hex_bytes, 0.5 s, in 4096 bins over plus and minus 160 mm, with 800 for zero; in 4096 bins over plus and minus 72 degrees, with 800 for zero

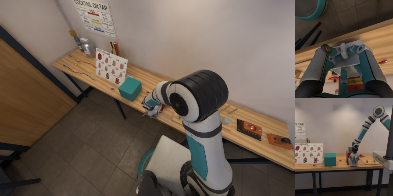R 50 776 371, 18 96 20, 20 -23 95, 15, tips 0 -20 145, 22 -5 145, 5 13 142, -8 10 141, -5 -9 138. Base. Camera 839, 0 83 55, 100 0 0

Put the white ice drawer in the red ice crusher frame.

7DF88C83E800800800FFF800800800800800800800800800800800800800800800800800800
